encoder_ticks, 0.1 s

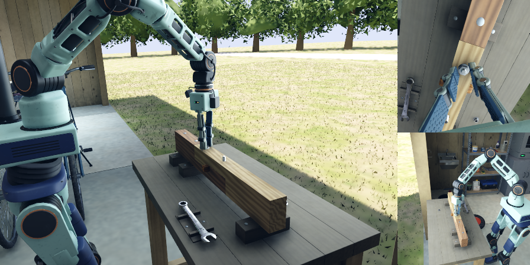R joints -127 -52 -127 102 -51 54 84, 514 -129 153, 0 0 -100, 88 48 0, 24. Torso joints 441. Base. Camera 25 -1009 492, 44 85 -29, 88 -48 -4
598,1459,600,3205,1472,2659,3003,24,441,0,0,2048

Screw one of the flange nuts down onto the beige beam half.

599,1459,600,3205,1472,2659,3000,36,441,0,0,2048
